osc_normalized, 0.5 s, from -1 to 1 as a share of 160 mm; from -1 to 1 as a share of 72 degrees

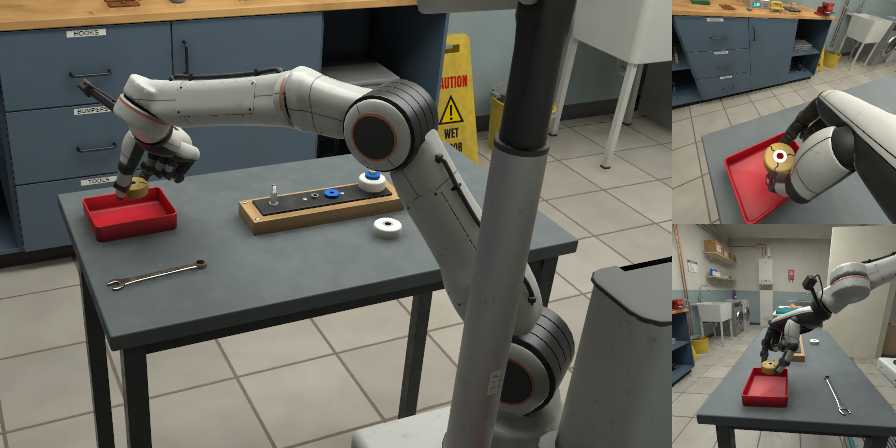R 747 381 86, 31 30 -90, 70 -72 0, 29, tips 21 32 176, 22 101 178, 9 64 89, -14 60 80, -31 59 72. Camera -654 622 791, 79 -37 -49, -39 -92 6

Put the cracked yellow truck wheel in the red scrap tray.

[0.037, 0.043, -0.210, 0.000, 0.000, 0.007, 0.80, 0.000, 0.000, 0.000, 0.000, 0.000, 0.000, 0.000, 0.000, 0.000, 0.000, 0.000, 0.000, 0.000, 0.000, 0.000]
